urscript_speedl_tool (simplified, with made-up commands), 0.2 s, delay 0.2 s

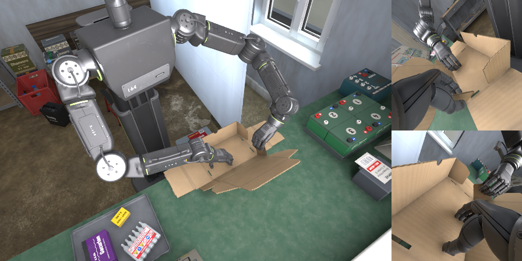R 39 841 538, 1 100 0, 90 -1 44, 56, tips 12 3 104, 17 71 105, 3 73 105, -10 74 102, -24 76 92. L 210 793 596, 0 100 0, 87 0 50, 12, tips 13 -26 105, 17 -52 105, 3 -49 105, -10 -50 102, -24 -54 92. Base. Camera 1616, -6 75 65, 100 8 0

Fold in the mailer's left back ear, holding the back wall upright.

right: speedl(in_tool([0.000, 0.000, 0.000, 0.00, 0.00, 0.00]), a=5)
right: rq_move(82)
right: set_thumb([0.000, 0.000, 0.000])
right: set_index([0.000, 0.000, 0.000])
right: set_middle([0.000, 0.000, 0.000])
right: set_ring([0.000, 0.000, 0.000])
right: set_little([0.000, 0.000, 0.000])
left: speedl(in_tool([0.000, 0.000, 0.000, 0.00, 0.00, 0.00]), a=5)
left: rq_move(254)
left: set_thumb([0.000, 0.007, 0.001])
left: set_index([0.000, 0.017, 0.000])
left: set_middle([0.000, 0.016, 0.000])
left: set_ring([0.000, -0.012, -0.004])
left: set_little([0.004, 0.020, 0.000])
set_base([0.000, 0.000, 0.00])
